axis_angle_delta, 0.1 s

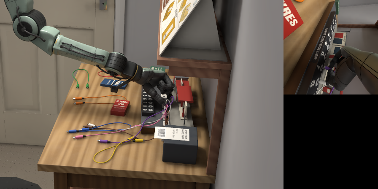R 730 -128 57, 64 -48 -59, 60 80 0, 0, tips 22 42 129, 26 64 131, 8 54 76, -13 52 68. Camera 402 -1720 866, 12 89 -44, 99 -11 5

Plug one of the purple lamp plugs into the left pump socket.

position: -0.2 0.1 0.1; gripper: 0.0; thumb: 0.2 0.5 -0.2; index: 0.1 -0.7 -0.4; middle: 0.0 0.0 0.1; ring: 0.0 0.0 0.0
